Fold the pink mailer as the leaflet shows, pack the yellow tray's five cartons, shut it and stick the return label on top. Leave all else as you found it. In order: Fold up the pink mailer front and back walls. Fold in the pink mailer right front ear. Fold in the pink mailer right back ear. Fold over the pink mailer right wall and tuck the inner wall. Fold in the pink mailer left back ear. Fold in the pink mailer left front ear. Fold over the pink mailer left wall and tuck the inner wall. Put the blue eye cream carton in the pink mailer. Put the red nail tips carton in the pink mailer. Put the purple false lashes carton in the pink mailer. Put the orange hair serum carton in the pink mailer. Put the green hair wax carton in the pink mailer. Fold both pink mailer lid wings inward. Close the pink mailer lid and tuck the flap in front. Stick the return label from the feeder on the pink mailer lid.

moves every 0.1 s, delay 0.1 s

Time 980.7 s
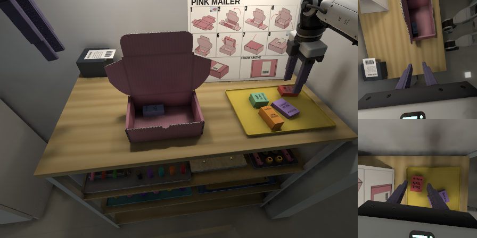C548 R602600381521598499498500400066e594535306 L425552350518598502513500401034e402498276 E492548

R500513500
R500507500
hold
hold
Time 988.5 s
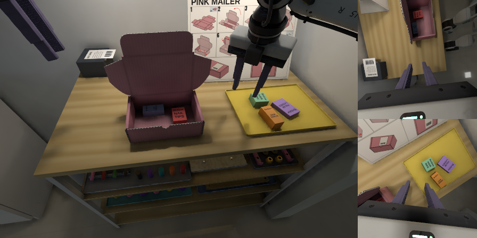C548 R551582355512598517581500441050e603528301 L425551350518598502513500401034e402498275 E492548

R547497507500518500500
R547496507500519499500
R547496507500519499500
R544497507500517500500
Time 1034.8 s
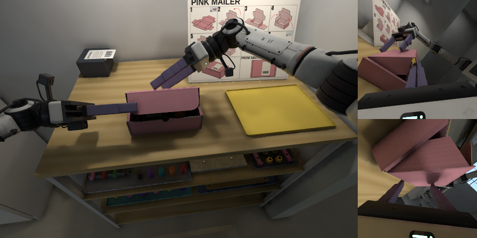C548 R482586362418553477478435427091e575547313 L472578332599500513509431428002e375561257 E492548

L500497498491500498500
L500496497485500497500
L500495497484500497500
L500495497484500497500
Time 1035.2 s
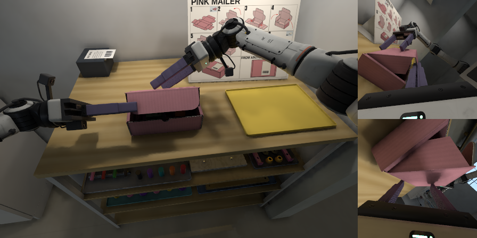C548 R482585362418553477478435427091e575547313 L472577331599500513508422438002e375559256 E492548

L500495498485500497500
L500495498485499498500
L500495498484499498500
L500495498484500497500
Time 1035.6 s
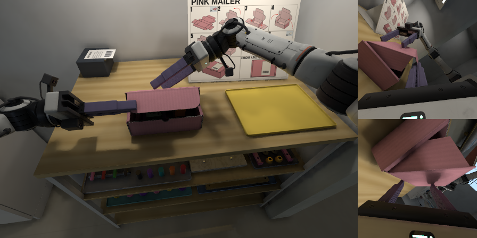C548 R482585362418553477478435427091e575547313 L472574330599500513505408462002e373556256 E492548

L500496499486500497500
L500498499491500498500
hold
hold
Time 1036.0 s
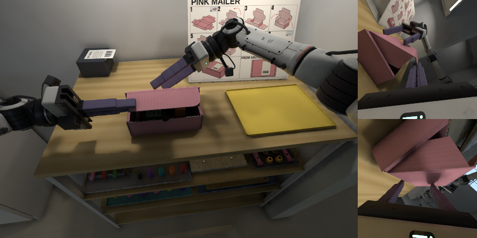C548 R482586362418553477478435427091e575547313 L472573330599500513503403476002e373555255 E492548

L500500501
L500500501500500500511
hold
hold
hold
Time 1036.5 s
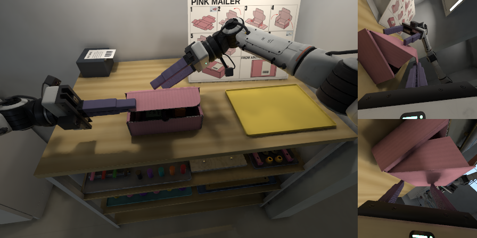C548 R482586362418553477478435427091e575547313 L472573330599500513503403476007e373555255 E492548

L498500499
L484500497
L470500496
L475499497501499502500
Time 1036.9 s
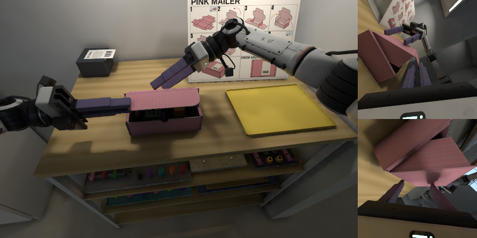C548 R482586362418553477478435427091e575547313 L467573329599500513503403476013e372555254 E492548

L489498498502498504500
L498495498503497508500
L500494497503496512500e492478490
L501493497504496515500e492476489
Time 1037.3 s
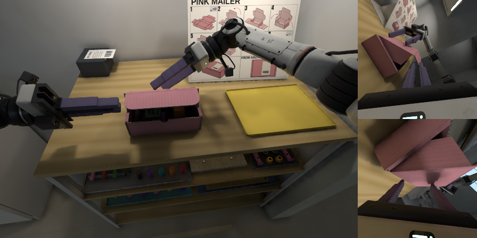C548 R482586362418553477478436427091e575547313 L463572328598508517513405473013e369551249 E492548

L501491497504495516500
L501491497504494516500
L501491497505494516500
L502491497505495516500
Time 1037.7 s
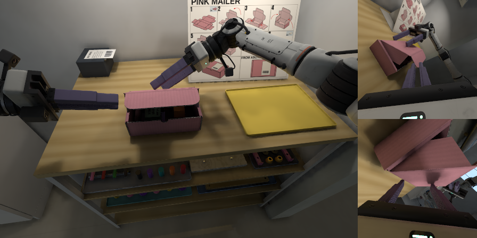C548 R482586362418553477479436427091e575547313 L463568326590533527540414469013e365539243 E492548

L503491498504495515500
L508493499503496511500
L516496501502497507500
L532500504
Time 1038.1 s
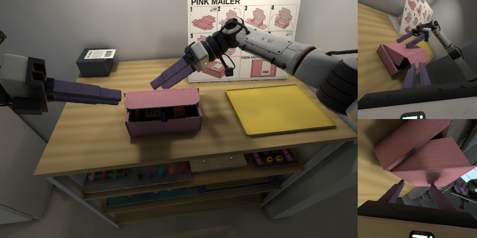C548 R482586362418553477479436427091e575547313 L466565326582545534556423468013e365534242 E492548

L546502506500500501500
L552503507e521480541
L550502506
L536502504
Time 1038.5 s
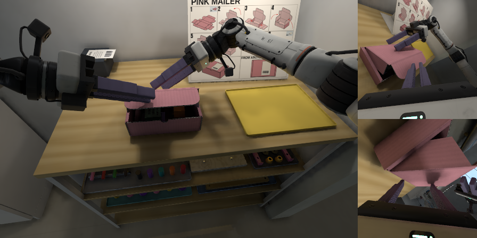C548 R482586362419553477478436427091e575547313 L488566329581547535557425468013e374525260 E492548

L519504503
L507507503
L503511502
L501513500
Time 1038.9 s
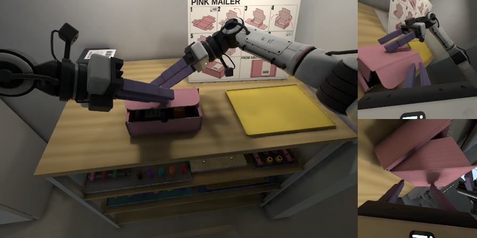C548 R482586362418553477478436427091e575547313 L493568330581547535557425468013e378523264 E492548

L500512499501500500500
L500510500504502502500
L500507500507504503500
L500505501508505504500
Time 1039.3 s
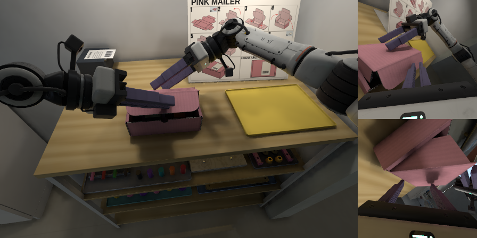C548 R482586362419553477478436427091e575547313 L494572330581546535558427463013e378524265 E492548

L500506501508505504500
L499507502509506504500
L499507502511506505500
L499507502512506505500
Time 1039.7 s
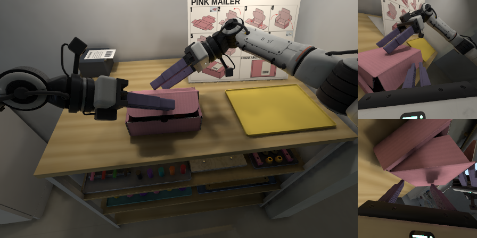C548 R482586362419553477478436427091e575547313 L494575330581547535558436449012e377528266 E492548

L500507502512507505500
L499507503512507505500
L498507504512506505500
L498507504511506505500
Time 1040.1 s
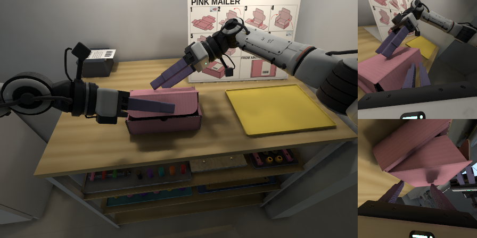C548 R482586362418553477478436426091e575547313 L493577331582546535556452433012e377531266 E492548

L498506505511506505500
L498506505511506505500
L498505505511506505500
L497505506511506505500
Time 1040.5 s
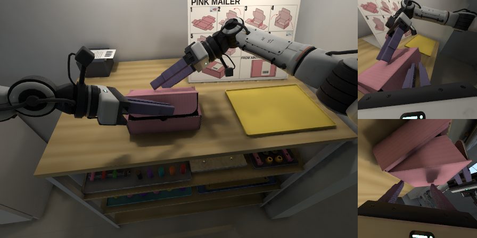C548 R482586363418553478478436426091e575547313 L493580332582546534552468420012e377535266 E492548

L497505507511506505500
L497505507512506506500
R500501499501499500500 L498505507512505506500
L497506508508503503500
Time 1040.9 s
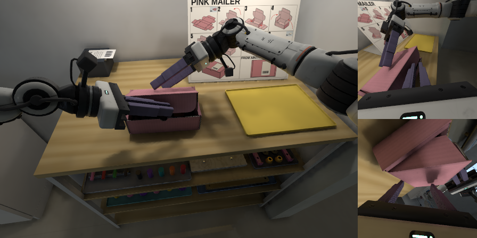C548 R482586363419554478479437425091e575547313 L492582334581547535544490411012e377539267 E492548

R500501498501500500500 L497506507
R500502498503500501500 L497507505
R500502497505500501500e511498498 L497507503
R500502497505500500500 L498506503
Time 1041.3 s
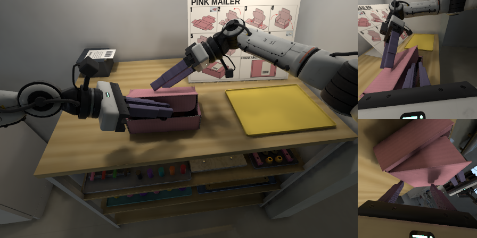C548 R482586362418554481479441422091e578547312 L492584335582546534542492410011e377542266 E492548

R500502496506499500500 L498506502
R501504496509499501500 L498508499499499501500
R501504496512500502500 L498509496
R501505496512500501500 L499507495
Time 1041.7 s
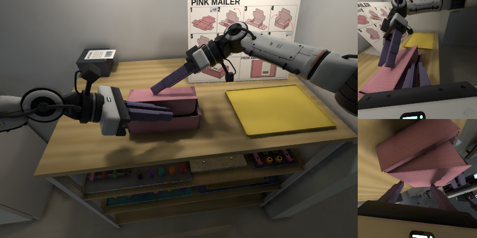C548 R482587361417554489480453414091e585547310 L492587333582547534542492410012e377543266 E492548

R500505497510499501500 L500503496
R500506498506499500500 L500500499
R501505499 L500500500
hold
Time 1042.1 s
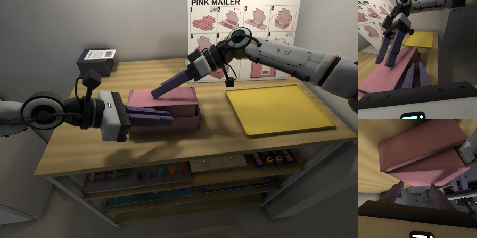C548 R482587361416554494481461410091e588548309 L492588332581547535543492410013e377542266 E492548

hold
L494492492500499499527
R500504499501500499500 L488485485499498499500
R500505498506500500500 L482486490497495497500
R501507498512500501500 L479490501496493494500
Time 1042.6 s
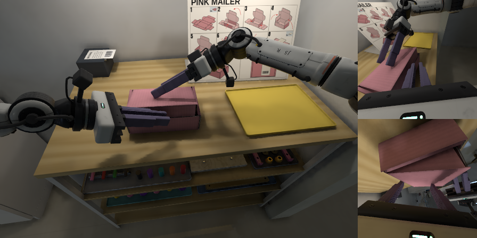C548 R482588361416554494481461410091e589548308 L489585328581546536545491411013e374540262 E492548

R501509498514499501500 L473490509494490492500
R501509498514499501500 L468489513493487491500
R501508498514500501500 L465489514493486490500
R501507498513500501500 L467489514493487490500
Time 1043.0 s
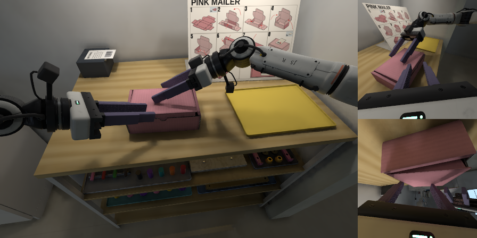C548 R482590360414551506482480404091e595551305 L476580332579540546558476422040e367541248 E492548

R501506498508500500500 L480493509496492494500
L493498503
hold
hold
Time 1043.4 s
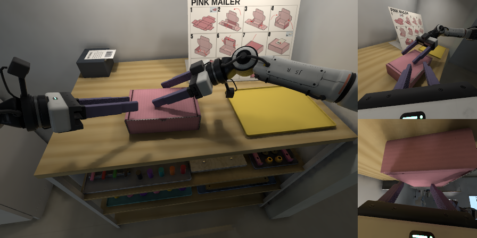C548 R482590360413549511482490402091e597552303 L468577335577536552563468429040e366542245 E492548

hold
hold
R502491503 L486496507497494496500
R507479506 L472491514493488491500
R519471506501500499500 L469491517492486490500
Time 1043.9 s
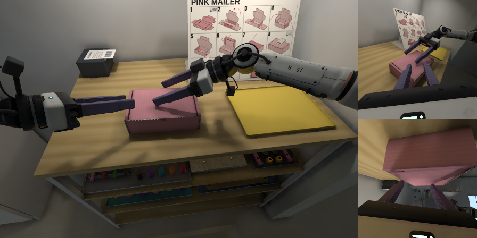C548 R483588360414549510482490402091e597551303 L464576337575535556566463434040e366542243 E492548

R531473502501499497500 L473493519493486490500
R536480499500497492500 L478495521493486490500e499490499
R534488497500496487500 L481498522493485490500
R527494497501495484500 L486499523493486491500
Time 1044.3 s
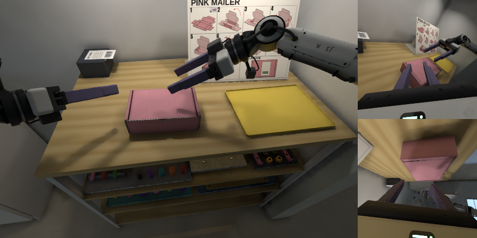C548 R496578361418557509484492402091e603545301 L453573345567531567570446454040e365540239 E492548

R521498497501495484500 L490500523493488491500
R518500497501495484500 L489501525494487491500
R518501497501494483500 L488502526493486490500
R519501497501494483500 L487502527493485491500e514476521
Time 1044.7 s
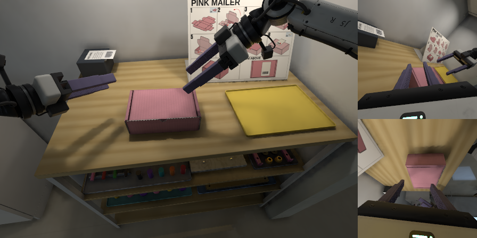C548 R506577359433574504490497401091e602536302 L449573356558529577568432474040e368527247 E492548

R518501497501495483500e487479506 L488504528492485491500e514485521
R517501497501495482500 L489504527492485491500e514489521
R517500497501494482500 L491503526493486490500e513492520
R518501497501494482500 L491504526493486490500e513494519
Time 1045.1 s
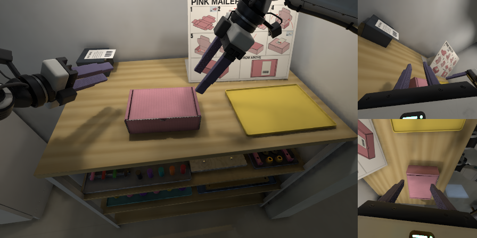C548 R513576358455589501498500400091e597527304 L443574368544530584561420497040e373519256 E492548

R518501498501495483500 L491503527493486490500e513497519
R518500498501495483500 L491503526493486490500e513498518
R518499497501495482500 L490504525492485490500e514498518
R518499497501494482500 L490504525492485490500e514501518
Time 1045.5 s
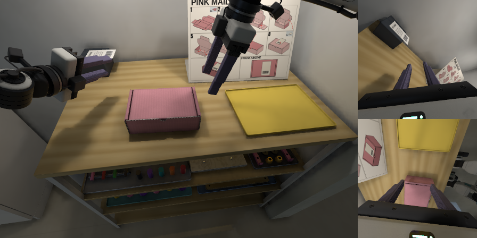C548 R522577357479598500507501400091e591520306 L439575379531534589546413518040e379518264 E492548

R518499498501494483500 L491503525493486490500e514501517
R513499499501497488500 L491503525493486490500e515501517
R505500499500499495500 L490504525492486490500e518499518
L491504525492486490500e519500518
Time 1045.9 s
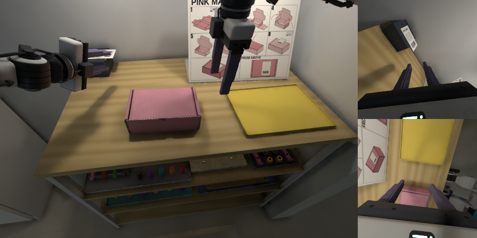C548 R528576356500600500513500401091e585515307 L435577391517541590526410536040e385518272 E492548

L491504525493485490500e519503518
L490504524493485490500e519506518
L491504524493486491500e520506517
L494503516495490493500
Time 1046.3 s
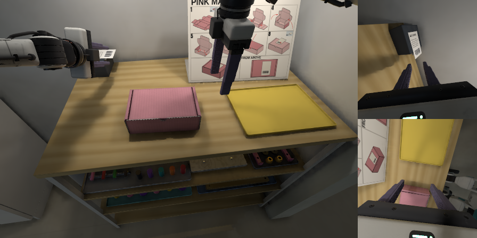C548 R528576356500600500513500401091e584515307 L431578402505549587503413549040e394519280 E492548

L498501506498496497500
R500500500
hold
R500500500500500500460 L500500501
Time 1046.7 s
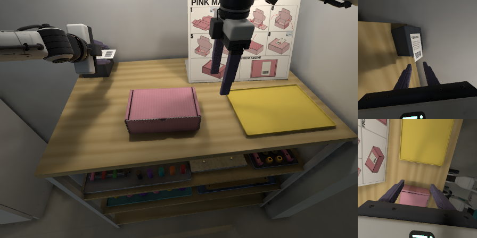C548 R528576356500600500513500401091e584515307 L430579405501552586496414552040e398520283 E492548

R500500500500500500460 L499505510
R500499500500500500460 L499513523500499500500
R500500501 L499516527e520522516
L500514524501499500500e518523513
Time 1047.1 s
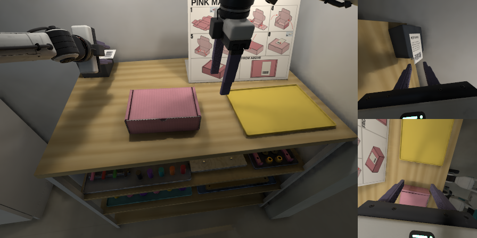C548 R528576356500600500513500401081e584515307 L429583411501552585496415552040e402523286 E492548

R500500500500500500460 L499512520e518519511
R500500500500500500460 L500510518
R500500500500500500460 L500506513
R500500500500500500460
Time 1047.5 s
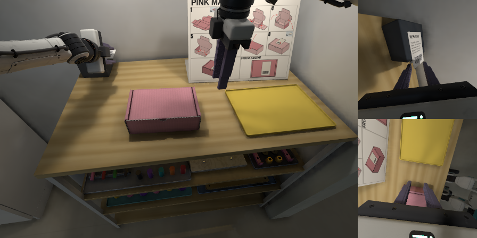C548 R528576356500600500513500401022e584515307 L429588420500551586495414551040e411532292 E492548

R500500499500500500479 L499500501
hold
hold
hold
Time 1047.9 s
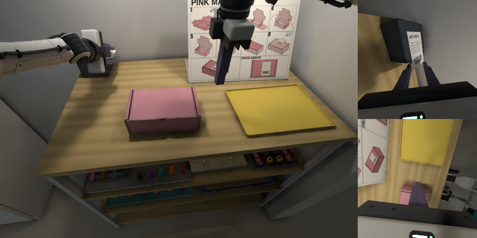C548 R528576356500600500513500401000e584515307 L429588420500551586495414551040e411532292 E492548

hold
L500500500500500500460
hold
hold
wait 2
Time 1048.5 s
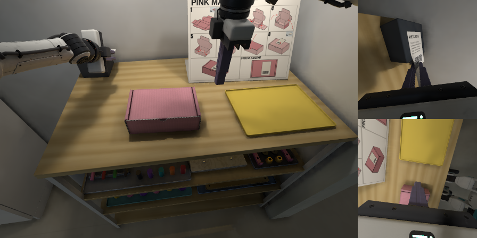C548 R528576356500600500513500401000e584515307 L429588420500551586496414551000e411532292 E492548

L500501500
hold
hold
L500492500
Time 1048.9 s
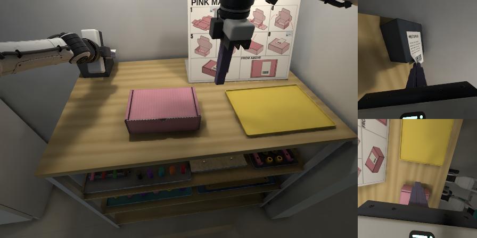C548 R528576356500600500513500401000e584515307 L429588420500551586496414551000e411532292 E492548

L500482500
L500471500
L503468499500501500500
L504474496500503500500
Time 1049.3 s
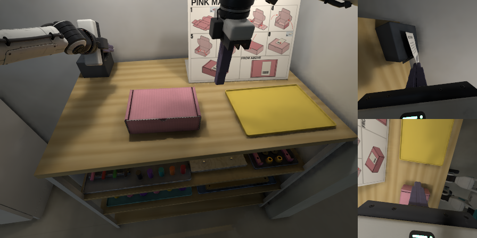C548 R528576356500600500513500401000e584515307 L429579420500551586496414551000e410529292 E492548

L507483491501505499500
L514491484502510498500e481488489
L521496476503515498500
L524499472503517498500
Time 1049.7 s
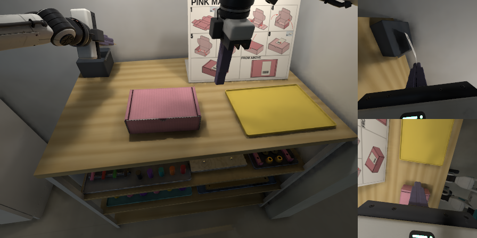C548 R528576356500600500513500401000e584515307 L434572415511549586500413549000e405523288 E492548

L526501470502518497500e472503482
L527503469502519497500e473511483
L527503468503519497500
L526501468503519497500
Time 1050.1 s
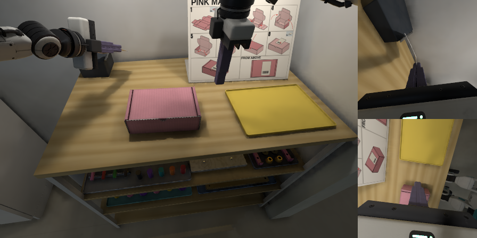C548 R528576356500600500513500401000e584515307 L445573402535545582510411545000e393524281 E492548

L526501468503519497500
L526501468504519497500
L525501467504519497500
L525501467503519497500
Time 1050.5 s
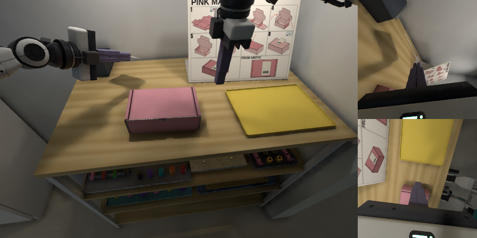C548 R528576356500600500513500401000e584515307 L456573388558539571517408536000e384538274 E492548

L525501467503519497500e497527492
L525501467503519497500e499521494
L524501467503519497500
L524501466503519497500
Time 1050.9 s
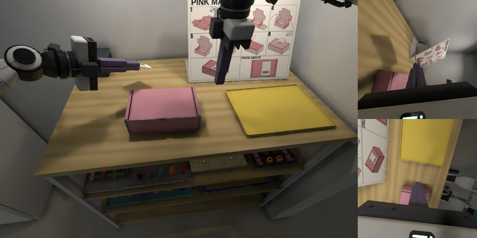C548 R528576356500600500513500401000e584515307 L467574373577534553523406526000e382550270 E492548

L524501466503518497500
L524501466503518497500
L523501466503519497500e512523503
L522501467503519497500e514524504
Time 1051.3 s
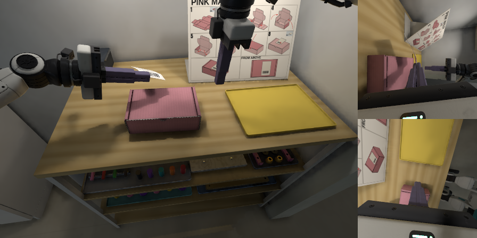C548 R528576356500600500513500401000e584515307 L478574358591528532524404515000e383558269 E492548

L522502466503518497500e515521505
L522501466503518497500e516518506
L520501469503517498500e517516507
L512502481502511499500
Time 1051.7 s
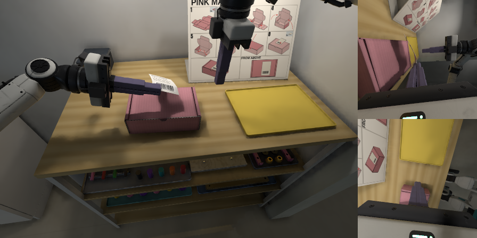C548 R528576356500600500513500401000e584515307 L487574344597523507523403504000e390568271 E492548

hold
L500500499
hold
R496500501 L500502500
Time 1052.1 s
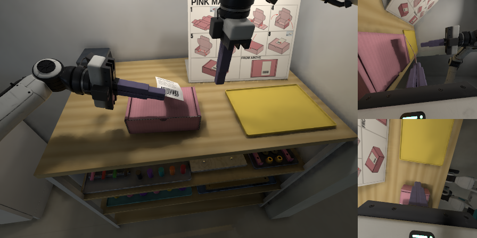C548 R528576356500600500513500401000e584515307 L489574340597523501523403501000e392570272 E492548

R480501503500501500500 L500510500
R462503506 L500519500
R453504507500502500500 L499522501
R453504507500503500500 L500520501e508514497
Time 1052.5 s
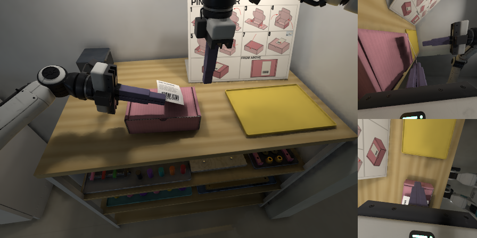C548 R517577358500600500512500401000e577515310 L489580340597522501522403501000e393572271 E492548

R454504507 L500515500e508513497
R455506507501502501500 L500511500e504507498
R464511505 L500506500
R475516504501501500500
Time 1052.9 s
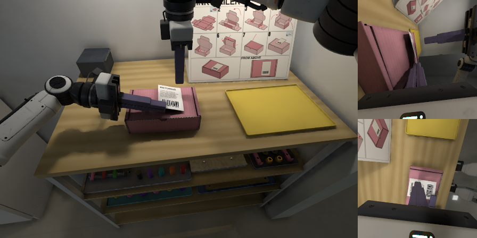C548 R497579361500600499508499400000e556517312 L489586340597522501522403501000e396577270 E492548

R485522504
R490524503 L500500500
R495521501
R499514500
